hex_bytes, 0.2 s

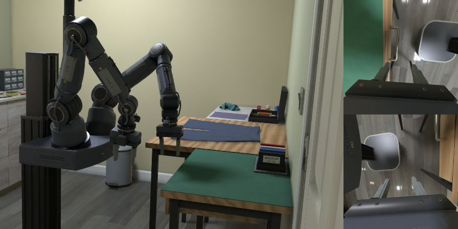R -166 446 1566, -6 98 20, 96 11 -25, 60. L 14 464 1773, 5 100 -1, -97 5 25, 60. Base. Camera 1305, 1 16 99, 100 -5 0

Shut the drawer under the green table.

done
